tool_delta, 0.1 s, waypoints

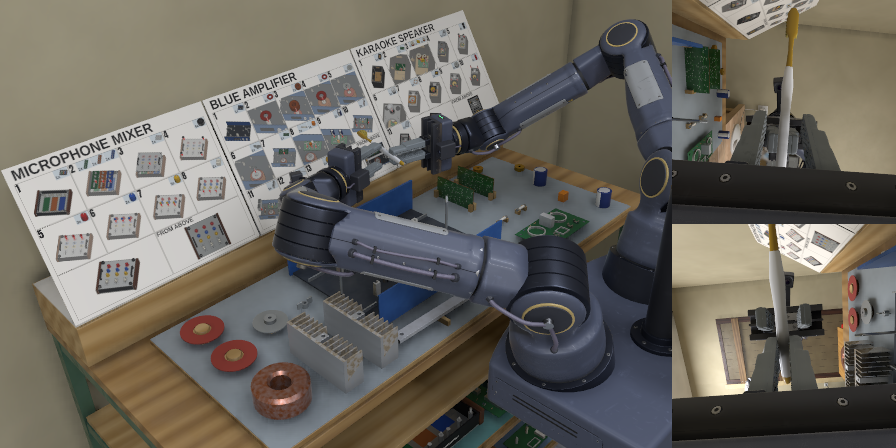R 80 643 1323, -89 -1 -45, 0 100 0, 10. L 37 644 1323, 62 0 78, 0 -100 1, 32. Base. Camera 1730, -3 51 86, 100 6 0

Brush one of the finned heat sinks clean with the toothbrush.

R500500500498499500490 L500501519500500500500 B501500500
